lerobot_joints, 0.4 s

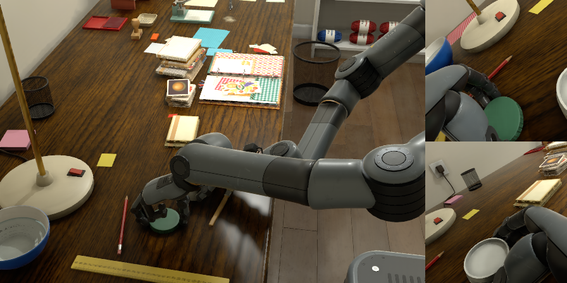R joints 51 -1 -74 58 -18 -76 169, 661 145 776, 74 43 -52, 51 -86 1, 62, tips 14 -2 124, 26 76 125, 6 77 124, -14 43 57. L joints 60 58 -65 67 -114 46 -148, 703 261 766, -1 0 -100, -100 -4 1, 62, tips 17 -8 124, 27 -87 125, 6 -86 124, -13 -42 57. Torso joints 549. Camera 461 1013 1544, 14 -79 -59, -99 -17 -1
{"right_j1.pos": 51.1, "right_j2.pos": -1.4, "right_j3.pos": -74.0, "right_j4.pos": 57.9, "right_j5.pos": -18.3, "right_j6.pos": -75.9, "right_j7.pos": 169.2, "right_grip.pos": 64, "right_thumb_x.pos": 14.2, "right_thumb_y.pos": -1.6, "right_thumb_z.pos": 124.0, "right_index_x.pos": 26.2, "right_index_y.pos": 76.2, "right_index_z.pos": 124.5, "right_middle_x.pos": 5.6, "right_middle_y.pos": 76.6, "right_middle_z.pos": 124.2, "right_ring_x.pos": -13.6, "right_ring_y.pos": 43.2, "right_ring_z.pos": 56.7, "left_j1.pos": 60.2, "left_j2.pos": 58.1, "left_j3.pos": -65.4, "left_j4.pos": 67.2, "left_j5.pos": -114.4, "left_j6.pos": 46.0, "left_j7.pos": -148.4, "left_grip.pos": 65, "left_thumb_x.pos": 16.6, "left_thumb_y.pos": -7.5, "left_thumb_z.pos": 123.8, "left_index_x.pos": 27.2, "left_index_y.pos": -87.1, "left_index_z.pos": 125.1, "left_middle_x.pos": 5.6, "left_middle_y.pos": -85.8, "left_middle_z.pos": 124.4, "left_ring_x.pos": -13.5, "left_ring_y.pos": -42.1, "left_ring_z.pos": 56.9, "t1.pos": 548.9}

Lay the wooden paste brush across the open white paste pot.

{"right_j1.pos": 49.5, "right_j2.pos": 1.6, "right_j3.pos": -73.1, "right_j4.pos": 65.0, "right_j5.pos": -18.6, "right_j6.pos": -79.0, "right_j7.pos": 166.0, "right_grip.pos": 95, "right_thumb_x.pos": 16.5, "right_thumb_y.pos": -13.6, "right_thumb_z.pos": 121.4, "right_index_x.pos": 28.3, "right_index_y.pos": 97.7, "right_index_z.pos": 124.6, "right_middle_x.pos": 5.6, "right_middle_y.pos": 100.0, "right_middle_z.pos": 124.2, "right_ring_x.pos": -13.6, "right_ring_y.pos": 41.2, "right_ring_z.pos": 62.7, "left_j1.pos": 58.9, "left_j2.pos": 63.9, "left_j3.pos": -62.3, "left_j4.pos": 73.2, "left_j5.pos": -111.0, "left_j6.pos": 42.8, "left_j7.pos": -148.1, "left_grip.pos": 87, "left_thumb_x.pos": 16.6, "left_thumb_y.pos": 3.1, "left_thumb_z.pos": 123.8, "left_index_x.pos": 28.4, "left_index_y.pos": -98.4, "left_index_z.pos": 125.2, "left_middle_x.pos": 5.6, "left_middle_y.pos": -96.7, "left_middle_z.pos": 124.5, "left_ring_x.pos": -13.5, "left_ring_y.pos": -40.1, "left_ring_z.pos": 62.9, "t1.pos": 549.0}
